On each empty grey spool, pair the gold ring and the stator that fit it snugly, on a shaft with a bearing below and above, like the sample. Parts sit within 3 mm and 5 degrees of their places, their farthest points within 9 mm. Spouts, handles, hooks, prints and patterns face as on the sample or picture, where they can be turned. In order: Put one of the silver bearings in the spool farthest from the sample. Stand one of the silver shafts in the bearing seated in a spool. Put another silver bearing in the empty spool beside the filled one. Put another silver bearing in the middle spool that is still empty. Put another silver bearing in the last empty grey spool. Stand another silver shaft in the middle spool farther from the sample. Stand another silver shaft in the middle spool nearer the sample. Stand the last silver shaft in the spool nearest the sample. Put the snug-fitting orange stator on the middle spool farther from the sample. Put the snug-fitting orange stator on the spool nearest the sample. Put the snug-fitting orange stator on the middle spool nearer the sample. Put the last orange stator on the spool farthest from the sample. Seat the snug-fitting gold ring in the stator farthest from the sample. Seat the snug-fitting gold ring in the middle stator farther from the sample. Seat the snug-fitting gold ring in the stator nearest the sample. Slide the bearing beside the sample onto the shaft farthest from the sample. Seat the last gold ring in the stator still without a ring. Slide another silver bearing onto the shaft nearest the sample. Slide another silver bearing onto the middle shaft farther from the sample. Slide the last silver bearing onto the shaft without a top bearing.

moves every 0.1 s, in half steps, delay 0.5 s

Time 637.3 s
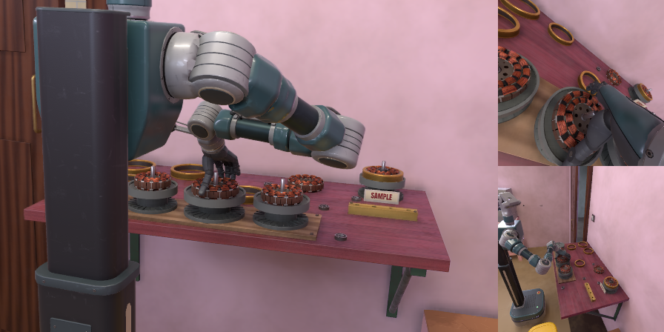C514 R479600591499600501528499596096t515467609i521626611m504627612r488627608l471618591e547554528

R499472498
R497450500t501500500
R497432500
R497428500t502499499
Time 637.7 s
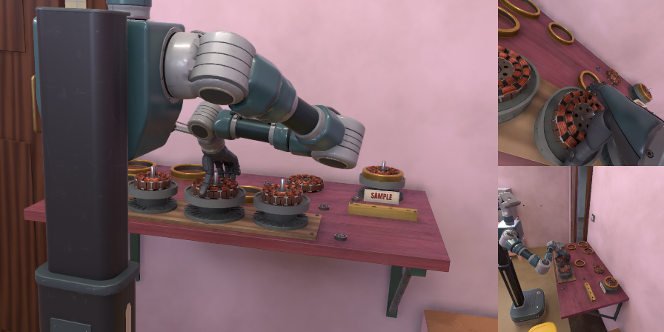C514 R479600591499600501528499596096t514467609i521626611m504626612r488627608l471619590e547554528

R496438498
R496454498e502474513
R497468500
R499482498
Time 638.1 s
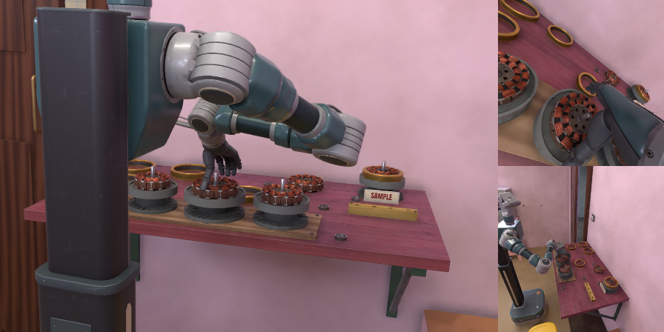C514 R479593591499600501528499596096t514469611i521626611m504626612r488627608l470622588e548551530

hold
hold
hold
hold
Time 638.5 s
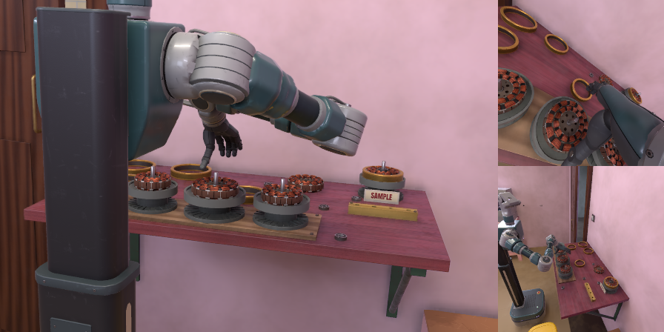C514 R479582591499600501528499596096t515468610i521626611m504626612r488627608l470622588e548546532

hold
R497500500
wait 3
B503501504
B510502515
B521505532
B532507550
